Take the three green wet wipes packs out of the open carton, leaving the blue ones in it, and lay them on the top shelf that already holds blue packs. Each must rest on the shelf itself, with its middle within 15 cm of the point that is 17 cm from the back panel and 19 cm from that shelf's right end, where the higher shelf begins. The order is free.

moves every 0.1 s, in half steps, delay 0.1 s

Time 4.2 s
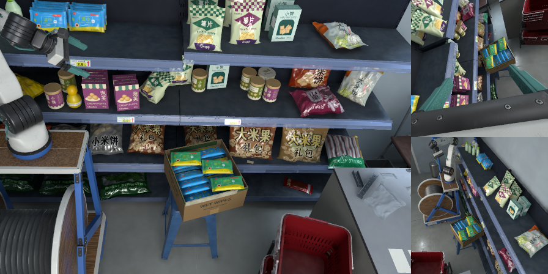C545 R420681516566564538525529408110

hold
R509502505497502501500
R525508513493504503500
R544514524494502506500
R562518533497498505500
R575520542
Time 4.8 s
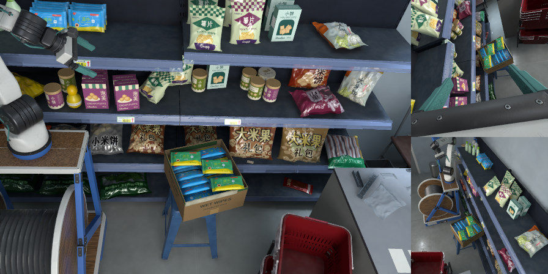C545 R429684520564568535524526406110

R585522549501498503500
R590524552499498502500
R594526554
R594528554
R593530551498500499500
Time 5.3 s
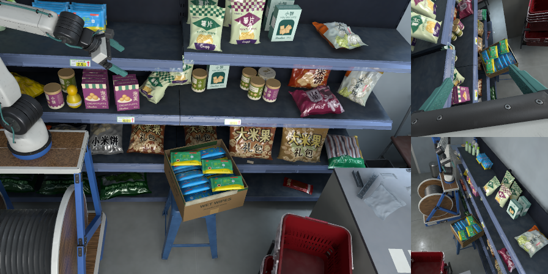C545 R454691535563569535524525406110

R592532548497500498500
R593536544497502498500
R592542541497502498500
R591546538497502498500
R591552536496504500500
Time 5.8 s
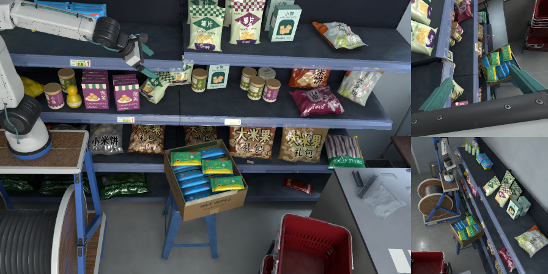C545 R479702547564570532524522405110

R588554532496504500500
R585560525496502500500
R583566522496502500500
R582570519497504501500
R578574514495504501500
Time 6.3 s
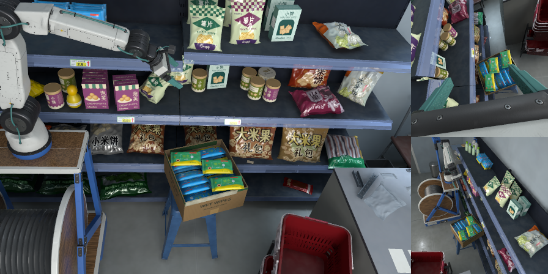C545 R502719554564572527521518404110

R574580509495502501500
R569582506495502501500
R566584500495504501500
R562586498495504501500
R558590493495502501500
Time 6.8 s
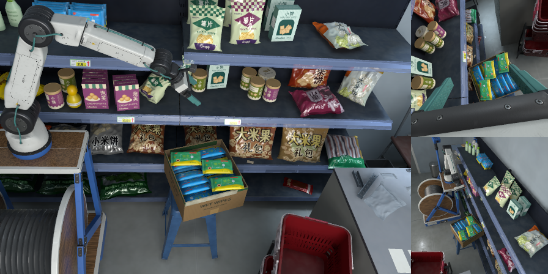C545 R522742555563575521518513402110

R554594488495502501500
R551594484496504502500
R546596481496504502500
R543596479495502501500
R539598477493502503500
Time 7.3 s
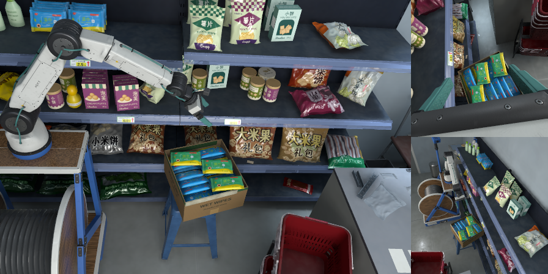C545 R535768551562577516515509402110

R538598476493502503500
R534600474495502501500
R533600476495502501500
R531602479495504501500
R529604482
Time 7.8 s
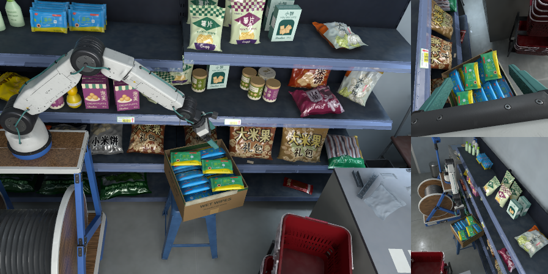C545 R545796544560579510513503401110

R527604486497502501500
R523604488496500502500
R520604493495500501500
R516598496
R513590501
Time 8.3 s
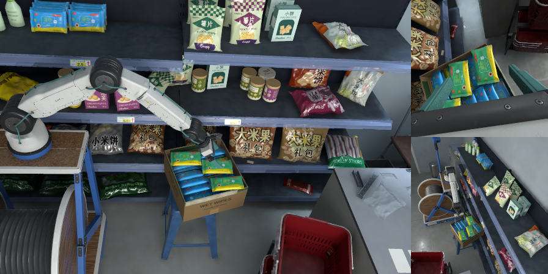C545 R552827542559581507512500401110

R508572502497500501500
R504552505
R501528503
R500512500
hold
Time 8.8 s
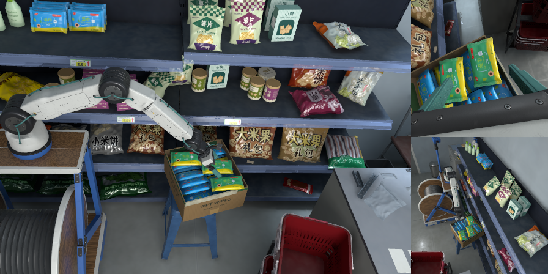C545 R553838542559581506512499401110

hold
hold
hold
R514510499497498493495
R532526501495496485500
R551546505493496480500
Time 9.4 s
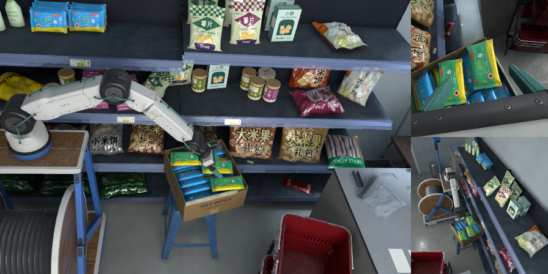C545 R556840542562578506513496401105

R565556504491498476500
R569566502489500475500
R564570501487502476500
R547568500488504481500
R528558500489504487500
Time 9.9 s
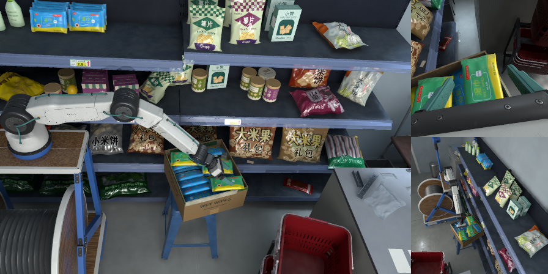C545 R572858543577564498511484402105

R514544499493502491500
R506536501498502496500
R503528499498502499500
R499528502
R500514500
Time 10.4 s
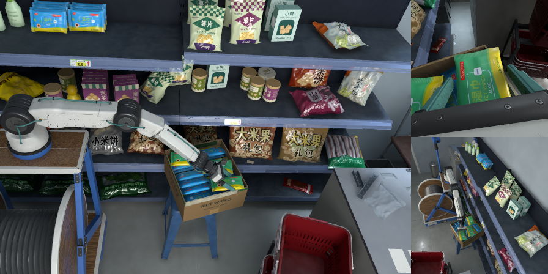C545 R574868543579561495509480402105

R500506500
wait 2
R500498500500500500497
hold
R500500500500500500497
hold
R499500502502500501497
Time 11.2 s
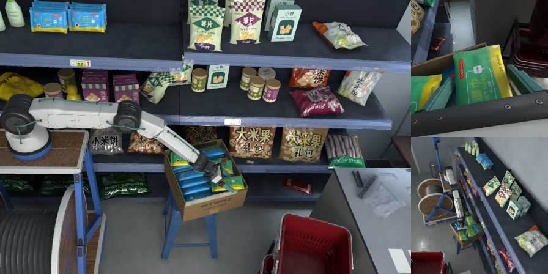C545 R574869542579561494509480402102

hold
R498500503500500500497
hold
R500500504502500501497
hold
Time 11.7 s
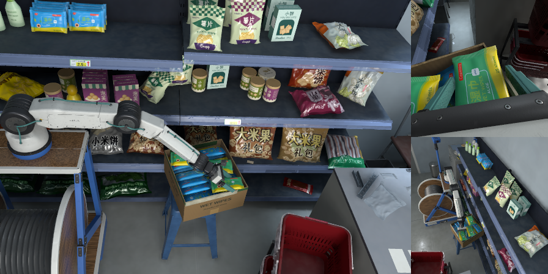C545 R574869542579561494508480402096

R499502506500500500497
hold
R498502508502498501497
hold
R498502508502500501497
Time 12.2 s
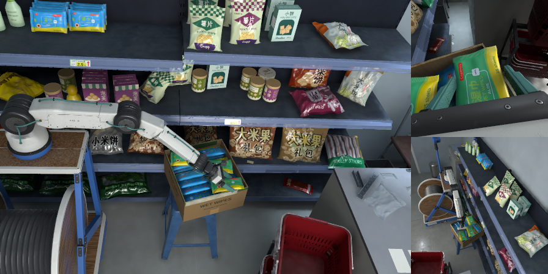C545 R575869541579561494508480402093

hold
R498502511502498501497
hold
R498502511502500501497
R498502511502500501497
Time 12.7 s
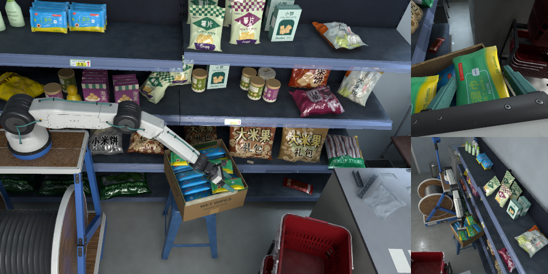C545 R575869541579561493508479403090

R497502512502498501497
R497502512502498501497
R497502512503498502497
R496502511503498502497
R497502510502500501497
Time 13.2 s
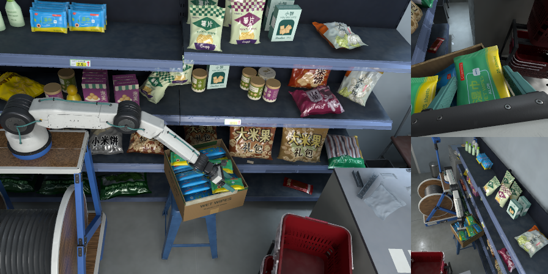C545 R575868541579561494508479402089

R496502511502500501497
R497502512502498501497
R496502511502498501497
R496504511502500501497
R497504510502500504497
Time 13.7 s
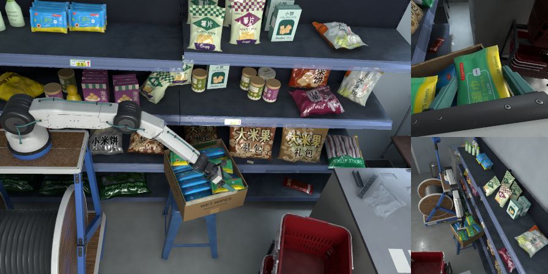C545 R575868541580560493508479403087

R496504511502500504497
R496504511502498501497
R496504511502498501497
R496504511503500502497
R496504511503500502497
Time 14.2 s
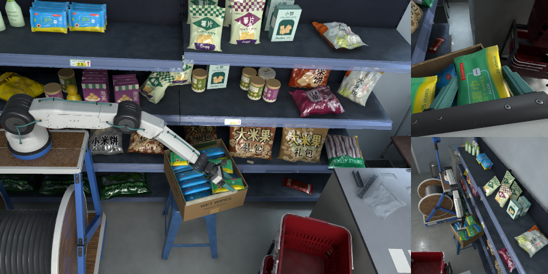C545 R575868541579561493508479403085

R496504511503498502497
R496504511502498501497
R496504511502500501497
hold
hold
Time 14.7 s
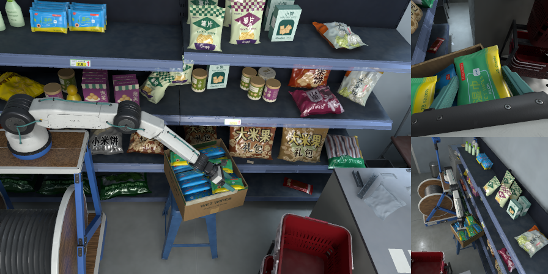C545 R575868541579560493508479403084

hold
hold
R494506517503498502497
R494508522
R494512522502500504497
R494516517
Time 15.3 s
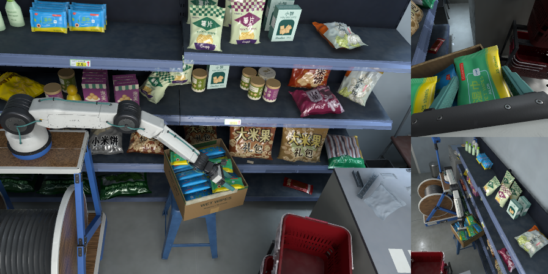C545 R575868542580560492507478403084

R495520516
hold
hold
R491514511505498503497
R491502511505498503497
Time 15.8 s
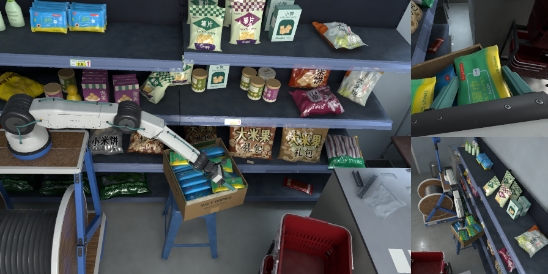C545 R575869543580560493508477403084

R491484511507500504497
R491458511505500503497
R493436508503502502497
R488426504
R482424503502500501497
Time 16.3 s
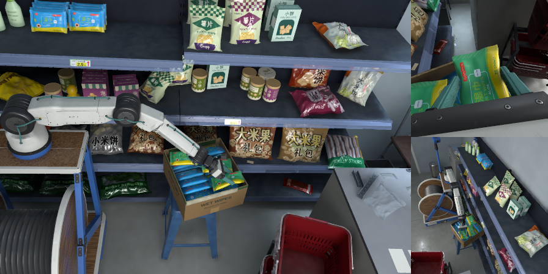C545 R573857546579561494508480402079

R483436501
R487456502499500502497
R492480505
R497494505500500500497
hold
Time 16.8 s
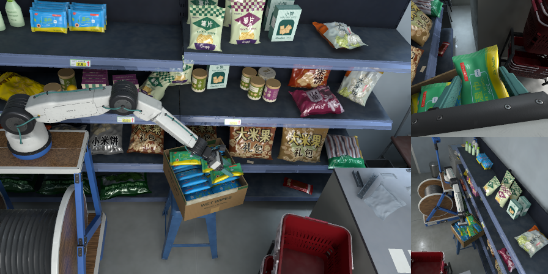C545 R570847546578562494508480402072

R500498500500500500497
hold
R500498500500500500497
hold
R500498500500500500497
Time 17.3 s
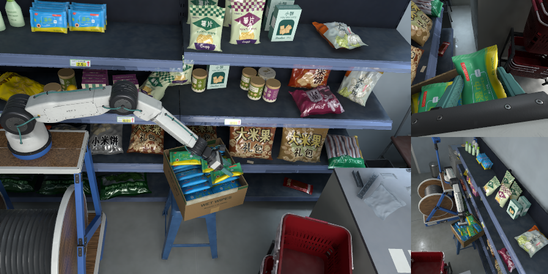C545 R570846546578562494508480402068

hold
hold
hold
hold
hold
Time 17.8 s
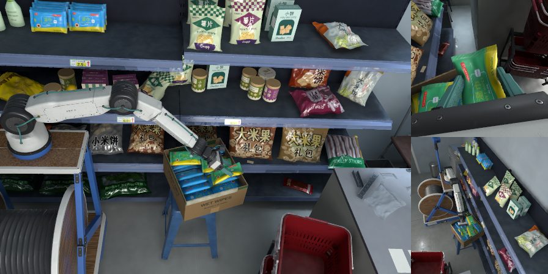C545 R570846546578562494508480402066

hold
hold
hold
hold
hold
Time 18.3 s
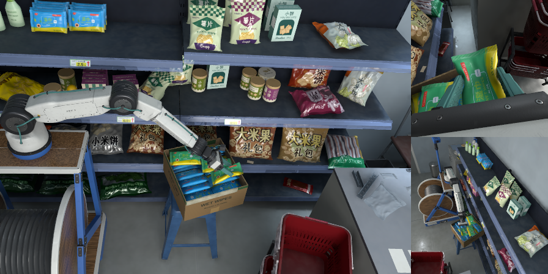C545 R570846546578562494508480402066

hold
hold
hold
hold
hold
hold
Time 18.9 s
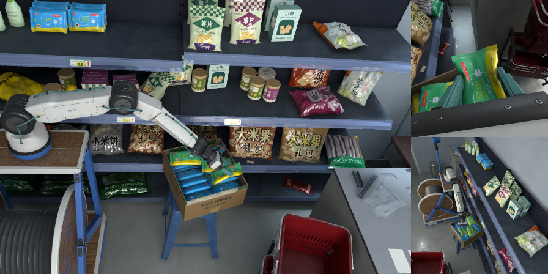C545 R570846546578562494508480402066

hold
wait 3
R492484502499500502500
R484464504498500503500
R476440509499500506500
R469426512500500507500
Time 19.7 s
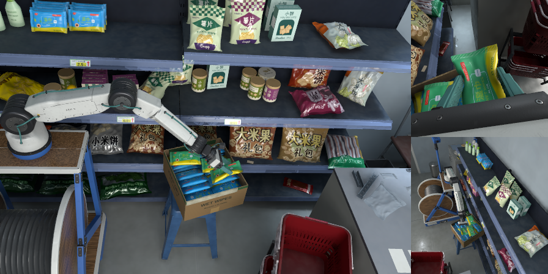C545 R568841547577563494509479403066

R466412514500500507500
R461406514501498505500
R459400515502496504500
R457402517502496504500
R459402518
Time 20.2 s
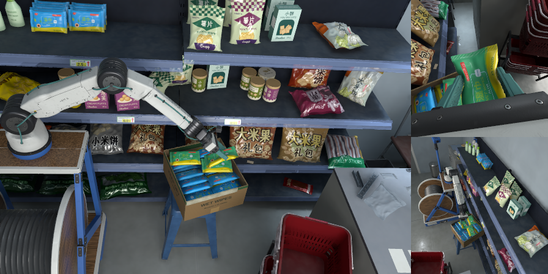C545 R558816551574567496512481402066

R459400518502496501500
R459400518503496499500
R460400516
R460402516501498498500
R460402516502498497500
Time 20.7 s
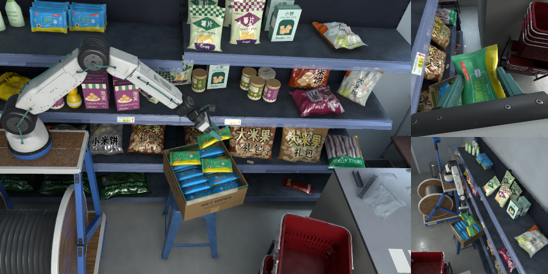C545 R546786556575566499514483403066

R460402516500498496500
R460400516500500496500
R461400514499500497500
R461402514499500497500
R463402515498502499500
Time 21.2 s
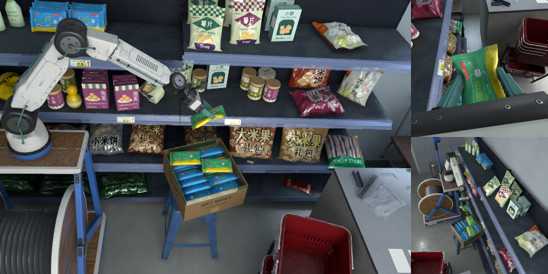C545 R536761560577564500515483403066

R462400517498502499500
R459402518498502499500
R455404520499504502500
R455406524
R452406525501504503500
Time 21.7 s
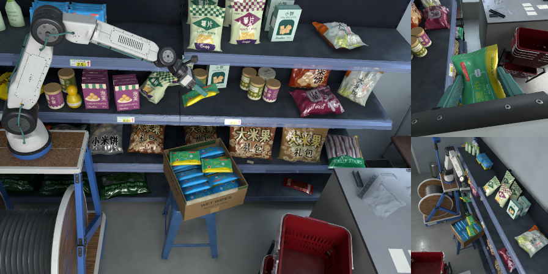C545 R523731566577563497512481402066

R450410529501504505500
R447414534501504505500
R441420540503506507500
R437424544504506509500
R432434551506506510500
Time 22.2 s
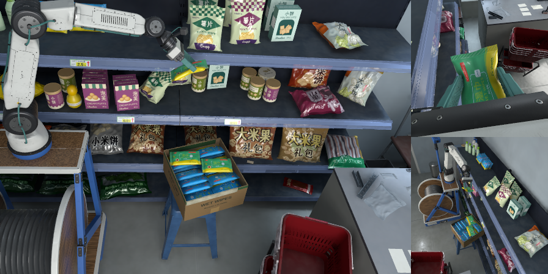C545 R510710575574567495508484402066

R428444557506508513500
R424460557505508515500
R422476553506510517500
R423490535502512520500
R427502524499512521500
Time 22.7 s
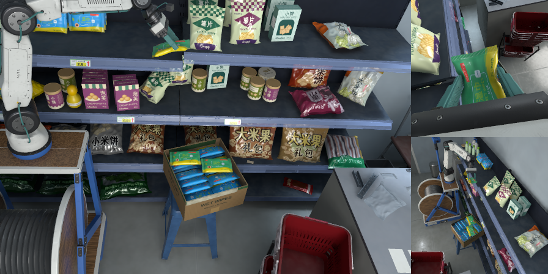C545 R487699590562578492501489401066

R435508547500502516500
R443508580501490510500
R450508598503484507500
R459508604504482505500
R471510604503482502500
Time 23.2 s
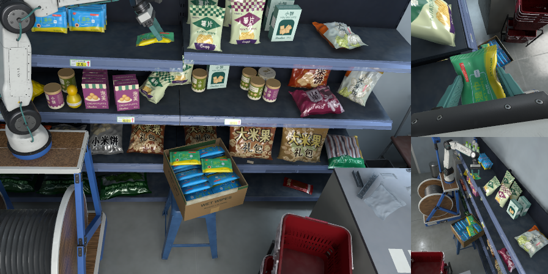C545 R473701608555583497508491401066

R478512603504484500500
R483512606505484499500
R486512608507482497500
R489512608508482495500
R492512607510484492500
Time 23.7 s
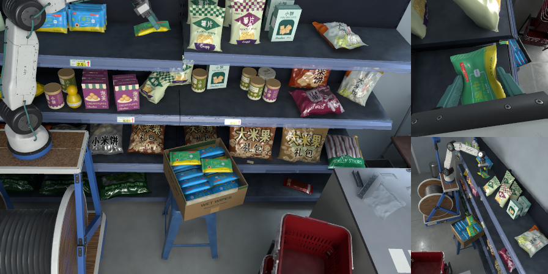C545 R467704638556583509524494403066

R489516608510484492500
R482524604509484493500
R480546588507488497500
R482566569504494500500
R493574540
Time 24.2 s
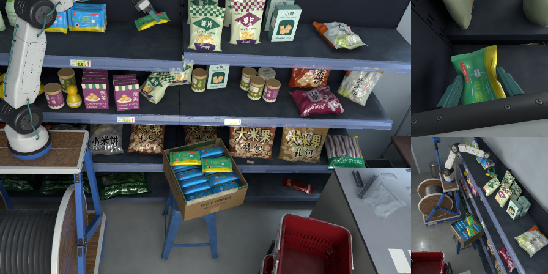C545 R463715666558579522536500407066

R497570517
R499552502500500500500
R498536499
R498518499
hold
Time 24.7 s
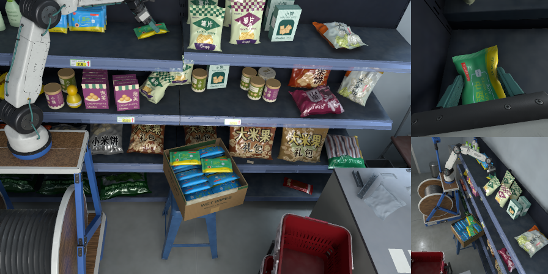C545 R463728668557579522536500407066

hold
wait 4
R500502500
R500506500
R501510498
R501512498
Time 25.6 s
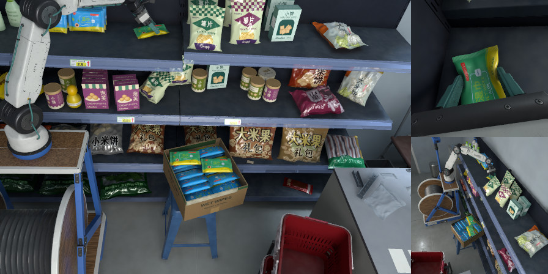C545 R463729668557579522536500407066

R500514500
R498514499
R498514499
R500500500
hold
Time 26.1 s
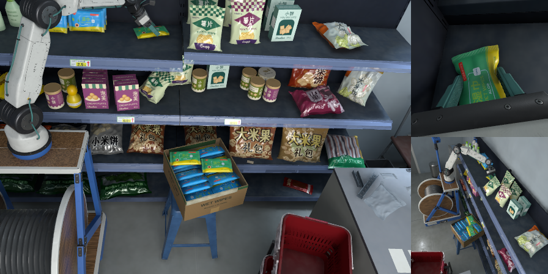C545 R463731668558579522536500407066

hold
hold
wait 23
R500500500500500500540
R499500502500500500540
R499500502500500500540
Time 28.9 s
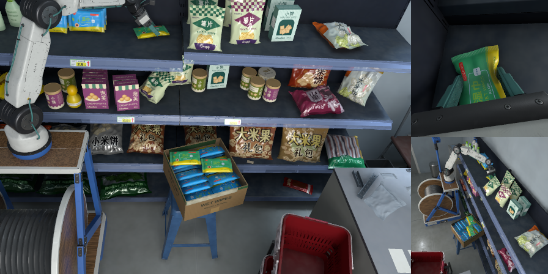C545 R463731668558579522536500407066

R500500500500500500540
R500500500500500500532
R500500500
hold
hold
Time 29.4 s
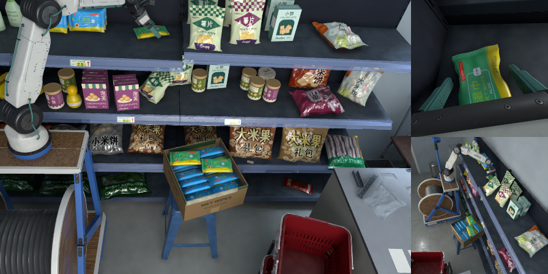C545 R463731668558579522536500407110

hold
R500488500
R498470499
R500448493
R505428484
R511428458500502500500
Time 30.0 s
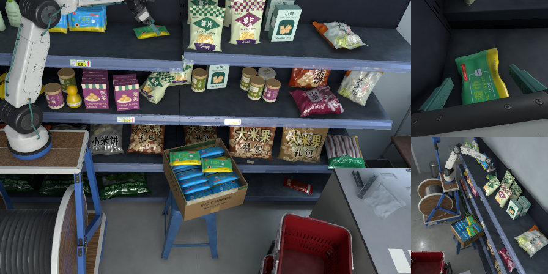C545 R463722667558579522536500407110

R515444428499504502500
R520462405496506502500
R524480398493506503500
R524488393493506503500
R524490393495508501500
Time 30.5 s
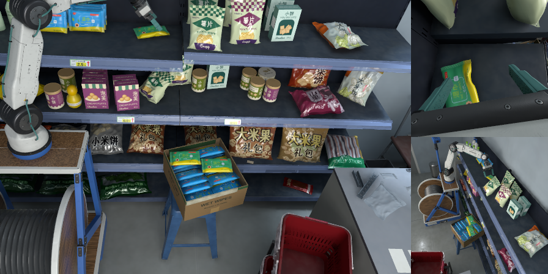C545 R468711645557580517532498405110

R524490393496508500500
R528490395497506498500
R532488396498506496500
R537490399497508493500
R545490401497508493500
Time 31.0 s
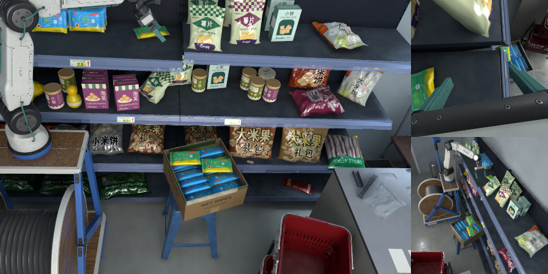C545 R477708613560579511525494403110

R553490404498510492500
R560492408499510490500
R564494412501510491500
R570500414501510491500
R573504418499510490500
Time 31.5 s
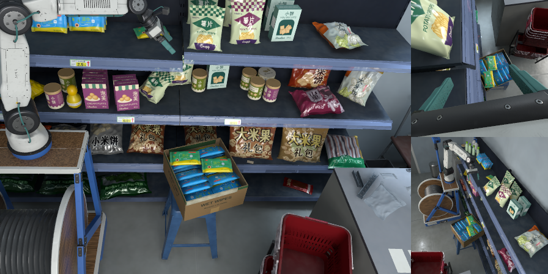C545 R492706590566575506517492402110

R571528433
R565562453498504499500
R560584466496502502500
R554588472495500504500
R550592474495500504500
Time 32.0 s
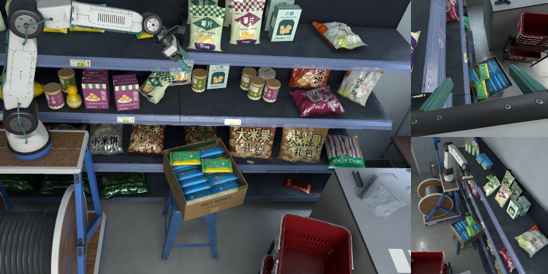C545 R511723574567574501513490401110

R545594480498500503500
R541598482500500504500
R536598487500500504500
R533602492501502505500
R529602494501502505500
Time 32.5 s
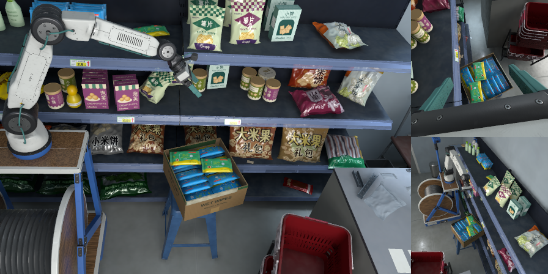C545 R522750570563577500513490401110

R528604496502500504500
R527604498504500505500
R527604498504502505500
R527604498502502504500
R527604498502502504500
